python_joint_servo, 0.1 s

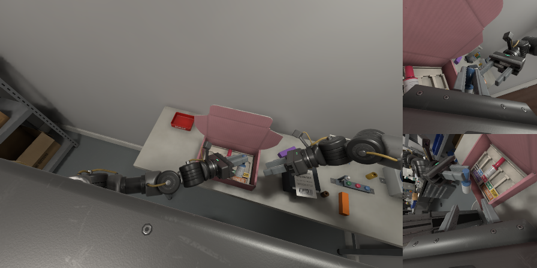R joints 73 45 -113 99 -27 26 -95, 416 -153 176, -23 75 -62, 77 -25 -59, 52. L joints 15 22 -69 101 12 -11 59, 438 -58 167, 60 -78 -18, -57 -57 59, 18. Torso joints 912. Base. Head 15 58. Camera 118 18 794, 52 14 -84, 26 -97 0
right.servo_j([1.273, 0.786, -1.978, 1.726, -0.468, 0.458, -1.653])
right.gripper.move(0.052)
left.servo_j([0.258, 0.390, -1.209, 1.763, 0.205, -0.189, 1.035])
left.gripper.move(0.018)
torso.move(0.912)
base.move(0.000, 0.000, 0.000)
head.move(0.261, 1.005)

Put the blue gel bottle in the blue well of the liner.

right.servo_j([1.312, 0.942, -1.958, 1.840, -0.473, 0.273, -1.547])
left.servo_j([0.308, 0.391, -1.184, 1.823, 0.123, -0.578, 1.083])
left.gripper.move(0.000)
head.move(0.263, 1.004)
